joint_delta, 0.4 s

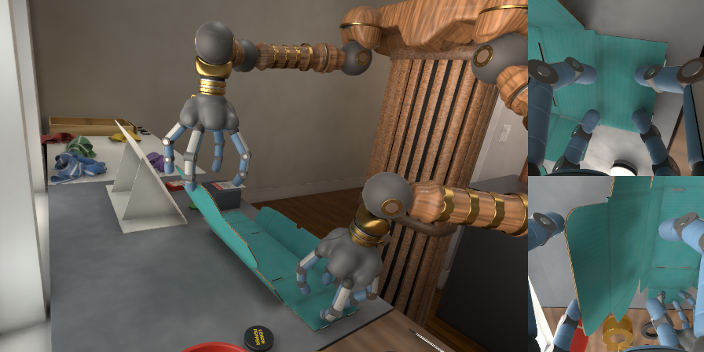R joints 19 83 -89 77 83 -89 -77, 775 -22 1108, 2 0 -100, -71 70 -1, 144, tips 0 -88 179, 78 0 179, 0 76 178, -80 0 179. L joints 69 54 -101 106 65 -80 -4, 584 236 890, 0 -29 -96, -73 66 -20, 68, tips 0 44 179, 44 0 179, 0 -44 179, -44 0 179. Torso joints 476. Base. Camera 1061 598 1323, -57 -77 -29, -82 56 11

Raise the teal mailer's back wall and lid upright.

R557511501667521476610487t500499500i482500500m500487501r498500500 L507492495492500514484509t500509503i500500500m500500500r487500504 T499 B500500500
